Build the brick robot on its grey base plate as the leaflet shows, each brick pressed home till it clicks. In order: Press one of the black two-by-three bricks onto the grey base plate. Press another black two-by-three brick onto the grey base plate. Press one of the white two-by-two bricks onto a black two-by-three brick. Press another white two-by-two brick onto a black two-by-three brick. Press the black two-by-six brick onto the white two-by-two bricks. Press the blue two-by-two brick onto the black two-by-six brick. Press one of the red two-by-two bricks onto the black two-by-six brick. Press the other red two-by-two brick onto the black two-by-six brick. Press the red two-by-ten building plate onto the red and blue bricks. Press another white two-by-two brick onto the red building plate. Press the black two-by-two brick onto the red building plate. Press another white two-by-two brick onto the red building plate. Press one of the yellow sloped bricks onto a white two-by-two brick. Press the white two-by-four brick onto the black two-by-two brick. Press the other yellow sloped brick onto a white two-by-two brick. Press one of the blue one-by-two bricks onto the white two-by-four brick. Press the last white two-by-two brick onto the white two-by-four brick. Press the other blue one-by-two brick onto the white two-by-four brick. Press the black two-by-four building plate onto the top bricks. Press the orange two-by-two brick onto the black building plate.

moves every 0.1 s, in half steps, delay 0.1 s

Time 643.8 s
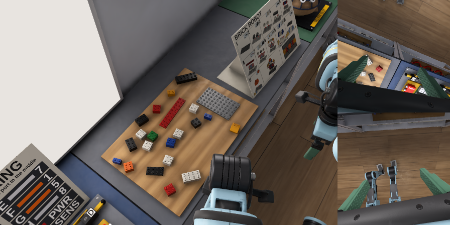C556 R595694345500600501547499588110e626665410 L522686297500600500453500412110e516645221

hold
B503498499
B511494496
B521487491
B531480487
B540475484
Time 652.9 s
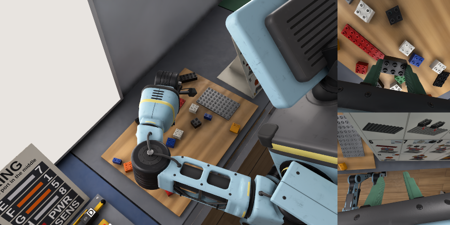C556 R586706443500600500547500588041e655669472 L491735395499600500493500400047e480669318

L596514542500530497500e528504560
L594514543501530498500
L594514543500528500500
L594514541500528500500
L594514541500530500500
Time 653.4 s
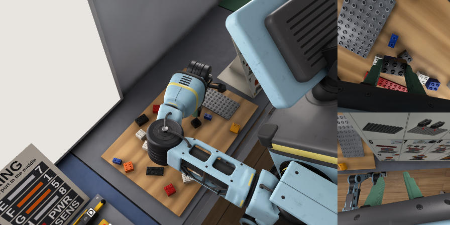C556 R586706443500600500547500588041e655669472 L520739408500600500463500407047e491672339

L593514542501528498500
L587516540501526498500
L578516535500524500500
L560514525502520501500
L541514517503514500500
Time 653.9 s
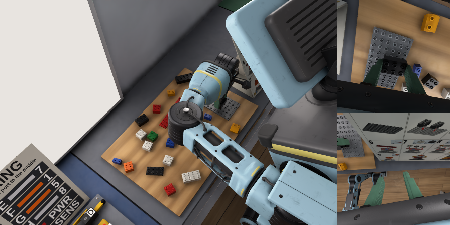C556 R586706443500600500547500588041e655669472 L541743418500600500443500418047e502675351

L522514511501508498500
L512512505500504500500
L504506501
hold
L500500500
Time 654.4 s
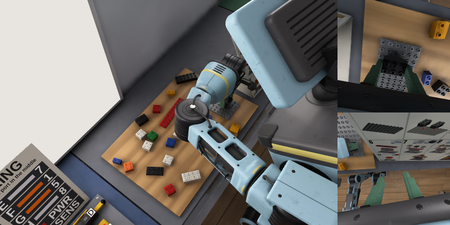C556 R586706443500600500547500588041e655669472 L546746420500600501439501421047e506677355

hold
L500502500
L499508502
L499512502
L500512500500500503500
L500512500
L500514500500500500500
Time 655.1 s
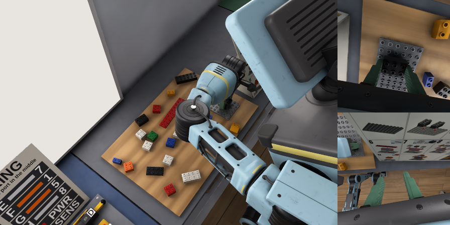C556 R586706443500600500547500588041e655669472 L546749420499600501439500421047e507678355

L500518500
L500526500
L500528500
L500528500
L500524500
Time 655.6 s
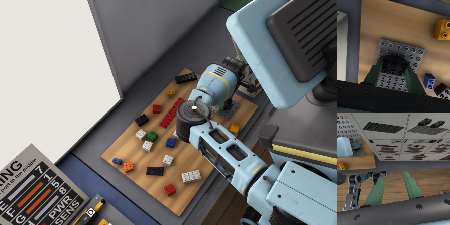C556 R586706443500600500547500588041e655669472 L546750420499600501439500421047e507679355

L500512500
L500498500
L500494500
hold
hold
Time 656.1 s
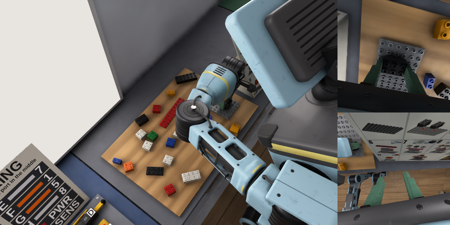C556 R586706443500600500547500588041e655669472 L546749420499600500439500421047e507679355

hold
L500502500
L500504500500500500510
hold
hold
hold
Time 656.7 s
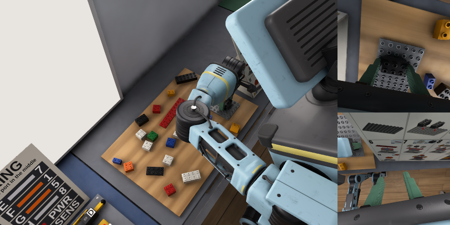C556 R586706443500600500547500588041e655669472 L546750420499600500439500421057e507679355

L500498500
L500486500
L498470499
L493450499502502501500
L481436497503504503500
L456434494503506505500
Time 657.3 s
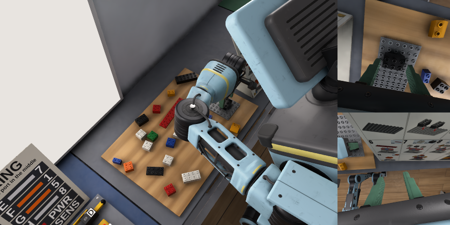C556 R586706443500600500547500588041e655669472 L545743420499600501438500421057e506675355

L431440489505508507500
L414464484505508507500
L404490484505508507500e456478452
L399506483506508508500e458492451
L398512481508506506500e457502445
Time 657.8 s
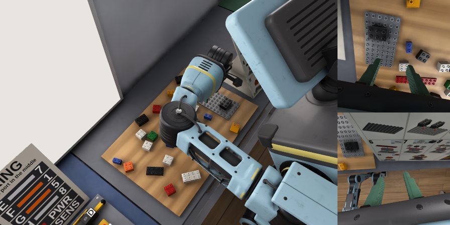C556 R586706443500600500547500588041e655669472 L526731416493600506433500426057e496666345

L398518481506506505500
L399516483505508507500
L402518482506508508500
L402518482508508506500
L401516481506508505500
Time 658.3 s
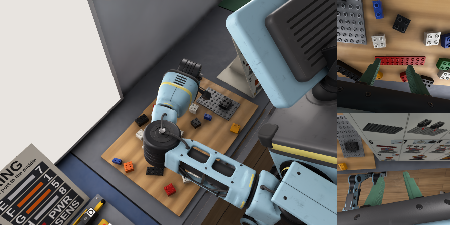C556 R586706443500600500547500588041e655669472 L498735411487598513428500431057e486668331

L398516481508508506500
L402518482508508506500
L405518482508506506500
L415518486506506505500
L431518489505506504500
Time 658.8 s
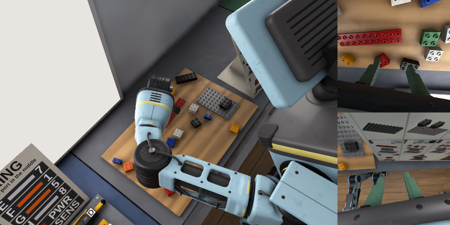C556 R586706443500600500547500588041e655669472 L470740406483596521423500437057e481672319

L452518491505504504500
L473516495
L486510498
L497504500
hold
